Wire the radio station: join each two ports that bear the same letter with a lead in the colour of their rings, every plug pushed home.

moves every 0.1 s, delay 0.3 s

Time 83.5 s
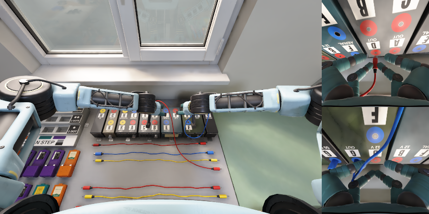C553 R536636342500587550400500500032t519476609i519524609m481505628r481494628e598554287 L490635342508587549402499517032t519524609i519476609m481488631r481511631e418559296 E500553

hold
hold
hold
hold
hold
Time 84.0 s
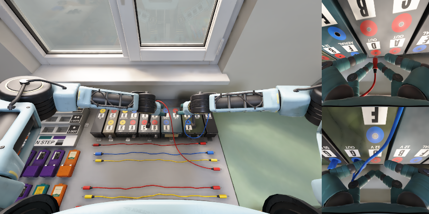C553 R536636342500587550400500500032t519476609i519524609m481505628r481494628e598554287 L491635342508587549402499517032t519524609i519476609m481488631r481511631e418559296 E500553

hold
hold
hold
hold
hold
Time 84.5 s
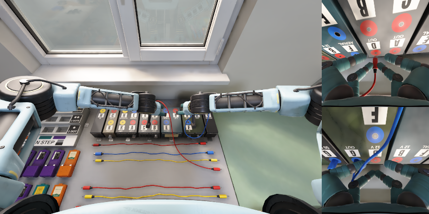C553 R536636342500587550400500500032t519476609i519524609m481505628r481494628e598554287 L491635342508587549402499517032t519524609i519476609m481488631r481511631e418559296 E500553

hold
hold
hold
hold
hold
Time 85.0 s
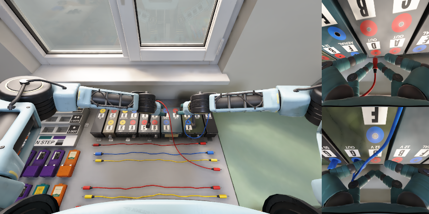C553 R536636342500587550400500500032t519476609i519524609m481505628r481494628e598554287 L491635342508587549402499517032t519524609i519476609m481488631r481511631e418559296 E500553

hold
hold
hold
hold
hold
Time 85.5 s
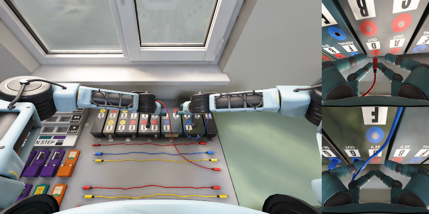C553 R536636342500587550400500500032t519476609i519524609m481505628r481494628e598554287 L491635342508587549402499517032t519524609i519476609m481488631r481511631e418559296 E500553

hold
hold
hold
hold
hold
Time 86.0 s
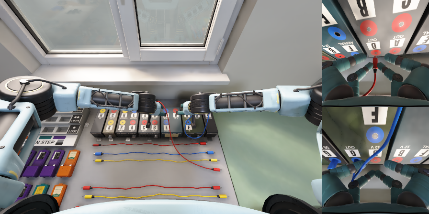C553 R536636342500587550400500500032t519476609i519524609m481505628r481494628e598554287 L491635342508587549402499517032t519524609i519476609m481488631r481511631e418559296 E500553

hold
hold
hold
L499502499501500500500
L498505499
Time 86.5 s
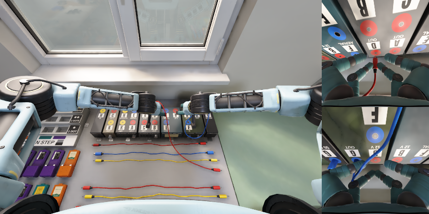C553 R536636342500587550400500500032t519476609i519524609m481505628r481494628e598554287 L491635342508587549402499517032t519524609i519476609m481488631r481511631e418559296 E500553

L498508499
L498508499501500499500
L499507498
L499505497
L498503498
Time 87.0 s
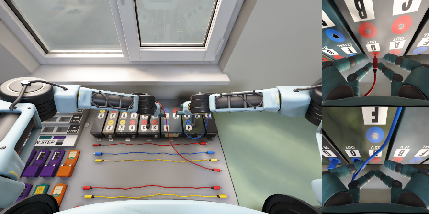C553 R536636342500587550400500500032t519476609i519524609m481505628r481494628e598554287 L490637342508586550402499517032t519524609i519476609m481488631r481511631e418560296 E500553

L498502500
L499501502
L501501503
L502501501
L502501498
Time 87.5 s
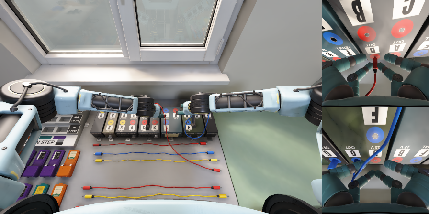C553 R536636342500587550400500500032t519476609i519524609m481505628r481494628e598554287 L490639342509586551402500517032t519524609i519476609m481488631r481511631e417561295 E500553

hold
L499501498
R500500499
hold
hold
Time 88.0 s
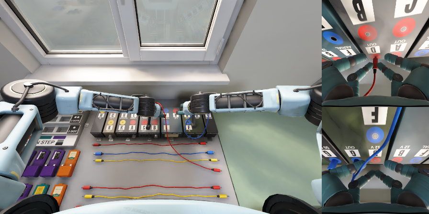C553 R536636342500587550400500500032t519476609i519524609m481505628r481494628e598554287 L490639342509586551401500517032t519524609i519476609m481488631r481511631e418562296 E500553

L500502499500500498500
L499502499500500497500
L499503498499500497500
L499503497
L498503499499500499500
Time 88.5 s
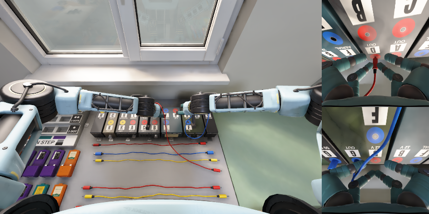C553 R536636342500587550400500500032t519476609i519524609m481505628r481494628e598554287 L490639342509586551402501517032t519524609i519476609m481488631r481511631e417562295 E500553

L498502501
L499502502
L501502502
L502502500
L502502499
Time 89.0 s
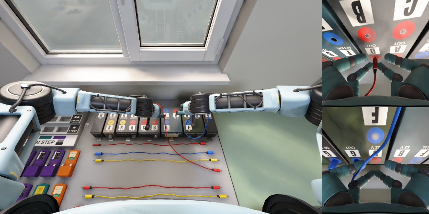C553 R536636342500587550400500500032t519476609i519524609m481505628r481494628e598554287 L490639342512586550402503517032t519524609i519476609m481488631r481511631e416562295 E500553

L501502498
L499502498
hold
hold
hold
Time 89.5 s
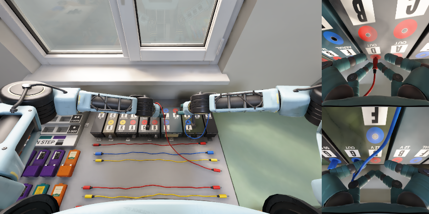C553 R536636342500587550400500500032t519476609i519524609m481505628r481494628e598554287 L490639342511586551402503517032t519524609i519476609m481488631r481511631e416562295 E500553

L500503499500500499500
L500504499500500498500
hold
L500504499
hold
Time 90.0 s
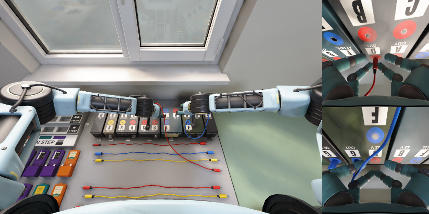C553 R536636342500587550400500500032t519476609i519524609m481505628r481494628e598554287 L490639342512585551402503517032t519524609i519476609m481488631r481511631e416562295 E500553

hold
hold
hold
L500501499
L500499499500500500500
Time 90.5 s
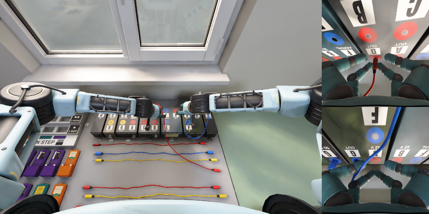C553 R536636342500587550400500500032t519476609i519524609m481505628r481494628e598554287 L490640342513585551402505517032t519524609i519476609m481488631r481510631e415563295 E500553

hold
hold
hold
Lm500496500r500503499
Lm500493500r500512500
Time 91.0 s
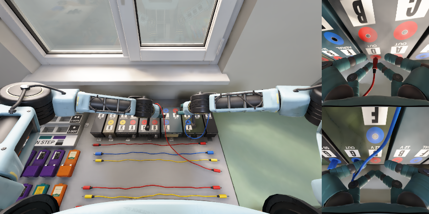C553 R536636342500587550400500500032t519476609i519524609m481505628r481494628e598554287 L490639342513585551402505517032t519524609i519476609m481488631r481510631e415563294 E500553

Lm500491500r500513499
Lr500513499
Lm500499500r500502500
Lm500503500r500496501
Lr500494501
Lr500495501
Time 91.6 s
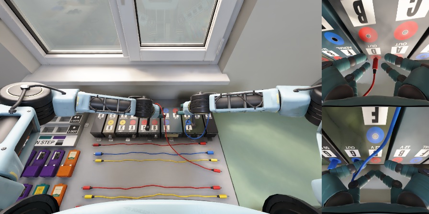C553 R536636342500587550400500500032t519476609i519524609m481505628r481494628e598554287 L490640342513585551402505517032t519524609i519476609m481479631r481523630e415563294 E500553

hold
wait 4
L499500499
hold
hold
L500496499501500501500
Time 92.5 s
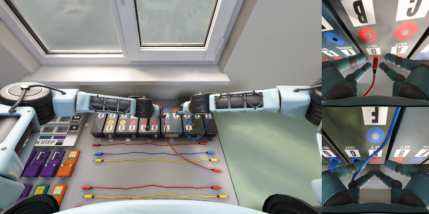C553 R536636342500587550400500500032t519476609i519524609m481505628r481494628e598554287 L490640342513585551402505517032t519524609i519476609m481483631r481517631e415563294 E500553

L500493499502500503500
L500490500502500504500
L500490500502500505500
L500492500
L500495500
Le503496502
hold
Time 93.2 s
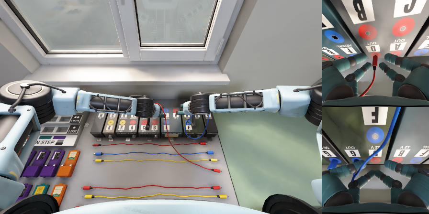C553 R536636342500587550400500500032t519476609i519524609m481505628r481494628e598554287 L490637342510584553402501518032t519524609i519476609m481483631r481517631e416562295 E500553

hold
hold
hold
Lm500508500r500493500
Lm500514496r500486496
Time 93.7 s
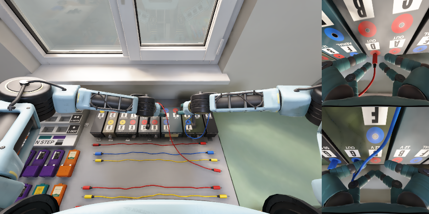C553 R536636342500587550400500500032t519476609i519524609m481505628r481494628e598554287 L490636342509584553402499517032t519524609i519476609m481483631r481517631e417560295 E500553

hold
Lm500511496r500491497
Lm500516493r500486495
L499499499m500519491r500483493
Lm500518492
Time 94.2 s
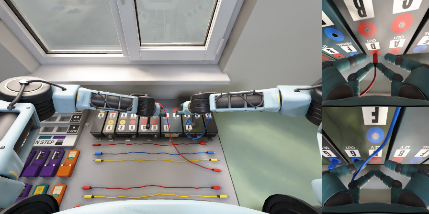C553 R536636342500587550400500500032t519476609i519524609m481505628r481494628e598554287 L490636342509584553402499517032t519524609i519476609m481490630r481510630e417559295 E500553

hold
hold
L500500500498500499500
L500501501495500499500
L499503501495500499500
L499507501496500499500
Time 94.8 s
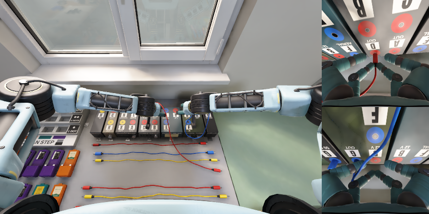C553 R536636342500587550400500500032t519476609i519524609m481505628r481494628e598554287 L490636342509584553402499518032t519524609i519476609m481491631r481510631e417559295 E500553

L499512499
L499516498
L499518498
L499516499
L499516500
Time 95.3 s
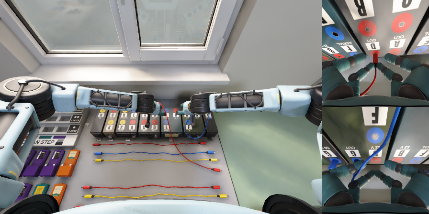C553 R536636342500587550400500500032t519476609i519524609m481505628r481494628e598554287 L490636343510586550402501518032t519524609i519476609m481491631r481510631e417560296 E500553

L499516501
hold
L499514501
L499507500
L498500499
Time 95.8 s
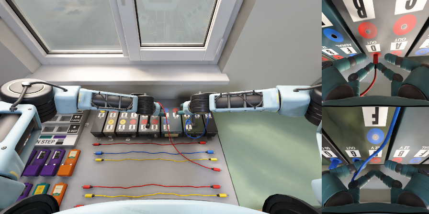C553 R536636343500587550400500500032t519476609i519524609m481505628r481494628e598554288 L490638344510585551402501518032t519524609i519476609m481492630r481510630e417561297 E500553

L498499499
L499499499
hold
hold
hold
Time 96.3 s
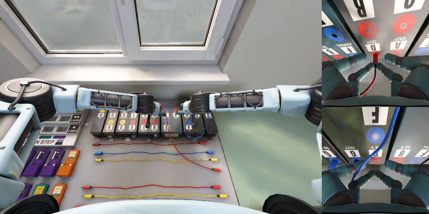C553 R536636342500587550400500500032t519476609i519524609m481505628r481494628e598554287 L490637343510586550402501518032t519524609i519476609m481491630r481509630e417560296 E500553

hold
Lm500491500r500510500
Lm500487499r500512499
L499501499m500489498r500511498
Lm500491499r500508499
Lm500500501r500499501
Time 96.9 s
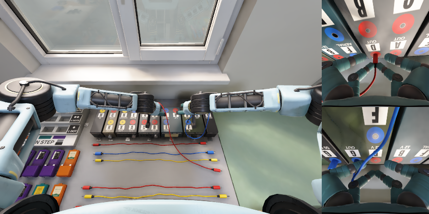C553 R536636342500587550400500500032t519476609i519524609m481505628r481494628e598554287 L490637343510587549402501518032t519524609i519476609m481489630r481511630e417560295 E500553

Lm500504502r500496502
hold
hold
Lm500502500r500498500
hold
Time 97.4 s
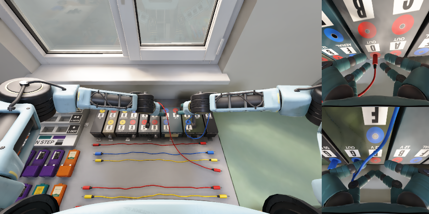C553 R536636342500587550400500500032t519476609i519524609m481505628r481494628e598554287 L490637342510587549402501518032t519524609i519476609m481482631r481518631e417560295 E500553

hold
Rm500510503r500491503
hold
hold
hold
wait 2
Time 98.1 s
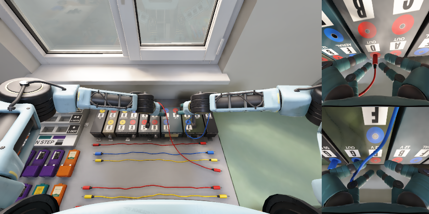C553 R536636342500587550400500500032t519476609i519524609m481512630r481488630e598554287 L490637343510587549402501518032t519524609i519476609m481484631r481516631e417560295 E500553

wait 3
R500492498 L499497498
R500483496 L499494497
R502467489e510482493 L498489496e499497500
R506456478e517476486 L497484494e497489500
R511456459499499500500 L495480494e494487499
R517465443497498498500 L494477494
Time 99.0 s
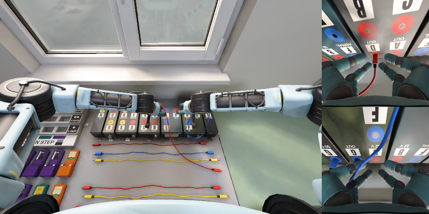C553 R536634342500587550400500500032t519476609i519524609m481515631r481485631e599553286 L490637342510587549402501518032t519524609i519476609m481484631r481516631e417560295 E500553

R519479437490493492500 L494478495
R520491439482487486500 L494480496
R518498447476482481500 L493483498
R516502454472479479500 L493485499
R514505458471478478500 L493486499
